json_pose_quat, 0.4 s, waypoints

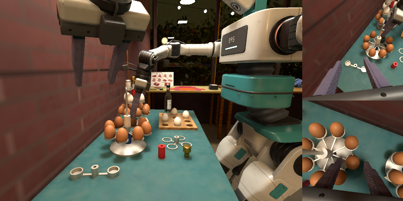R 573 -5 129, 27 2 -96, 9 -100 0, 59. L 608 347 316, 38 -60 -71, -84 -54 0, 59. Base. Camera 483 698 339, 1 -98 -21, -100 0 -1
{"right": {"position": [0.573, -0.005, 0.129], "rotation": [0.006, -0.990, -0.044, -0.136], "gripper": 0.059}, "left": {"position": [0.608, 0.347, 0.316], "rotation": [0.186, 0.810, -0.444, 0.334], "gripper": 0.059}, "base": [0.000, 0.000, 0.000]}

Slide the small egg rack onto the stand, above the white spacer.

{"right": {"position": [0.493, 0.002, 0.151], "rotation": [0.027, -0.972, -0.159, -0.169]}}
